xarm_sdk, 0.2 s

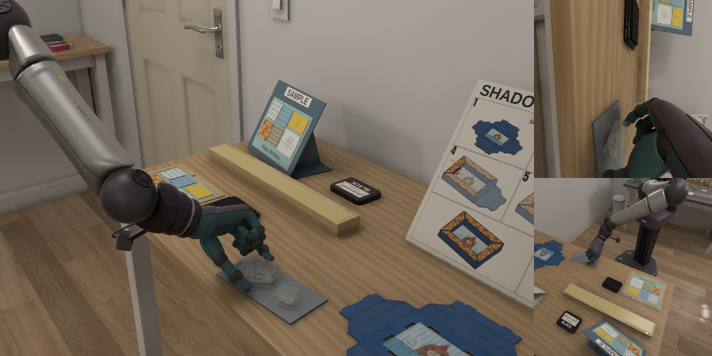R 588 42 21, 55 -45 -70, 63 78 0, 46, tips 15 5 124, 14 88 125, 7 44 69, -10 40 62, -22 40 56. Base. Camera 421 -691 533, 22 88 -43, 97 -26 -2
arm.set_servo_cartesian([588.3, 41.5, 21.0, 179.9, 45.3, 141.0])
arm.set_gripper_position(408)
arm.move_thumb(14.6, 5.0, 124.4)
arm.move_index(14.4, 87.9, 125.3)
arm.move_middle(6.5, 44.2, 68.8)
arm.move_ring(-9.7, 40.4, 61.6)
arm.move_little(-21.6, 39.8, 55.5)
base.move(0.0, 0.0, 0.0)

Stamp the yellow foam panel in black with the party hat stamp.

arm.set_servo_cartesian([585.5, 44.1, 32.2, 179.9, 45.3, 141.0])
arm.set_gripper_position(388)
arm.move_thumb(15.0, 6.1, 124.5)
arm.move_index(14.6, 86.9, 125.4)
arm.move_middle(6.5, 44.0, 72.8)
arm.move_ring(-9.8, 40.7, 63.6)
arm.move_little(-21.7, 40.0, 57.8)
base.move(0.0, -0.1, 0.0)
